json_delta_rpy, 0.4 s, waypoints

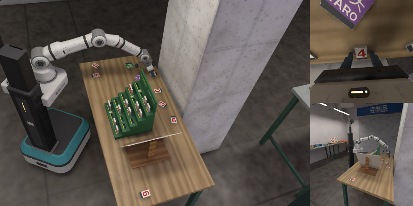R 498 -664 23, 23 -32 -92, 81 59 0, 52. Base. Camera -1071 -1005 1572, 63 11 -77, 30 -95 11

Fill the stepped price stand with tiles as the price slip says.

{"arm": {"position": {"x": -0.5, "y": -0.2, "z": -4.3}, "rotation": {"roll": 0.0, "pitch": -0.2, "yaw": -0.3}}, "base": {"forward": -0.2, "left": 0.0, "turn_left": 0.0}}
